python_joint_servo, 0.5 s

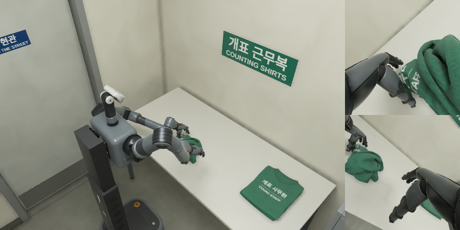R joints -3 144 -38 144 -10 -15 138, 402 -309 238, 0 0 -100, 100 0 0, 96, tips 17 -13 122, 29 106 123, 6 107 125, -18 107 121. L joints 43 28 -68 89 14 -69 76, 599 14 71, 0 0 -100, -100 -1 0, 96, tips 17 13 122, 29 -106 123, 6 -107 125, -18 -107 121. Torso joints 741. Base. Camera -460 -1176 1668, 48 59 -65, 75 -66 -4
right.servo_j([-0.049, 2.516, -0.664, 2.511, -0.166, -0.262, 2.413])
right.gripper.move(0.096)
right.move_thumb(0.017, -0.013, 0.122)
right.move_index(0.029, 0.106, 0.123)
right.move_middle(0.006, 0.107, 0.125)
right.move_ring(-0.018, 0.107, 0.121)
left.servo_j([0.748, 0.490, -1.183, 1.553, 0.251, -1.199, 1.320])
left.gripper.move(0.096)
left.move_thumb(0.017, 0.013, 0.122)
left.move_index(0.029, -0.106, 0.123)
left.move_middle(0.006, -0.107, 0.125)
left.move_ring(-0.018, -0.107, 0.121)
torso.move(0.741)
base.move(0.000, 0.000, 0.000)

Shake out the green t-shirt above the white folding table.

right.servo_j([-0.047, 2.517, -0.665, 2.511, -0.166, -0.261, 2.413])
left.servo_j([0.748, 0.482, -1.208, 1.519, 0.242, -1.168, 1.339])
